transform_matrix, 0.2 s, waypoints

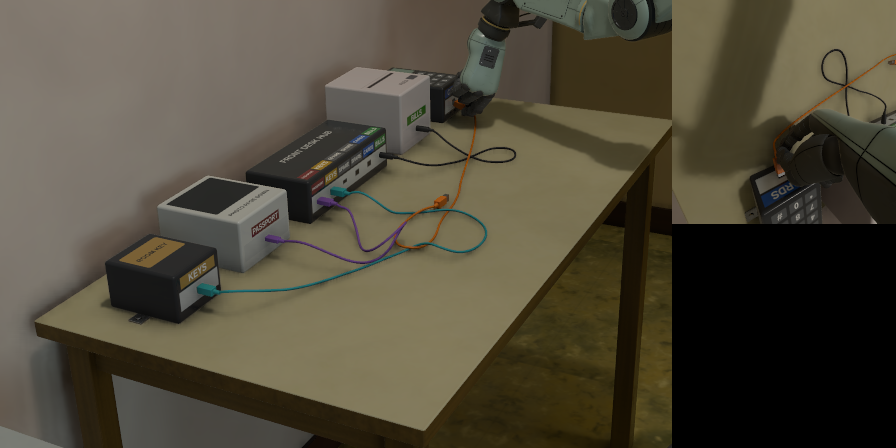R 650 -480 48, 54 -53 -65, -6 75 -66, 0, tips 32 75 135, 30 85 151, 7 49 77, -13 45 71. Base. Camera 341 1756 805, 24 -88 -42, -97 -24 -5
matrix: -0.841 -0.057 0.538 0.650 -0.392 0.750 -0.533 -0.480 -0.373 -0.659 -0.653 0.048; gripper: 0.000; thumb: 0.032 0.075 0.135; index: 0.030 0.085 0.151; middle: 0.007 0.049 0.077; ring: -0.013 0.045 0.071
base: 0.000 0.000 0.000

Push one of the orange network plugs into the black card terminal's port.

matrix: -0.840 -0.058 0.540 0.651 -0.393 0.752 -0.530 -0.480 -0.375 -0.657 -0.654 0.047; thumb: 0.034 0.075 0.135; index: 0.027 0.066 0.147
base: 0.000 0.000 -0.001
